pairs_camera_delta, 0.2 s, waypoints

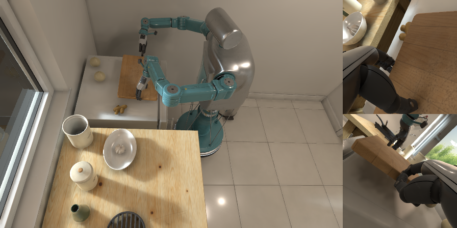R -215 -438 1666, -16 85 49, -8 49 -87, 0, tips 32 78 95, 27 95 124, 5 40 64. L -179 -145 1449, 0 39 92, 48 -81 35, 78, tips 15 -12 125, 17 -109 121, 2 -102 125. Camera 2086, 11 -54 -84

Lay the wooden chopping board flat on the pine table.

R: position x=+4 y=+28 z=-38 rotation rx=-0.6 ry=-0.1 rz=+0.2 thumb thumb_x=+0 thumb_y=+0 thumb_z=+0 index index_x=+5 index_y=+41 index_z=-19 middle middle_x=+0 middle_y=+1 middle_z=+0 | L: position x=+5 y=+6 z=-24 rotation rx=+0.6 ry=+0.6 rz=+2.3 grip=-47 thumb thumb_x=+2 thumb_y=-20 thumb_z=-2 index index_x=+4 index_y=+34 index_z=+5 middle middle_x=+3 middle_y=+19 middle_z=+0
